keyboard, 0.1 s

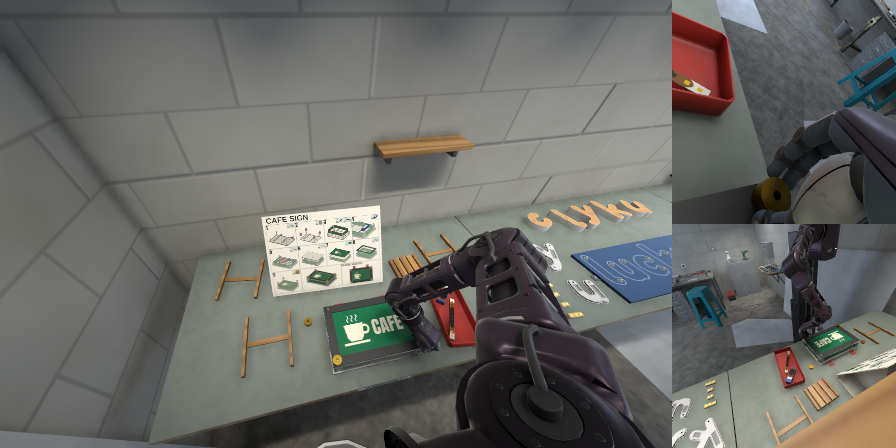R 249 709 279, 0 100 0, 81 0 -59, 23, tips 13 21 104, 20 56 105, 6 56 105, -9 34 55, -18 33 50. Base. Head -28 42. Camera 1606, 0 67 74, 100 0 0

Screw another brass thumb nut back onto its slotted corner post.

> q4 x2 index 0 -2 0 middle 0 1 0
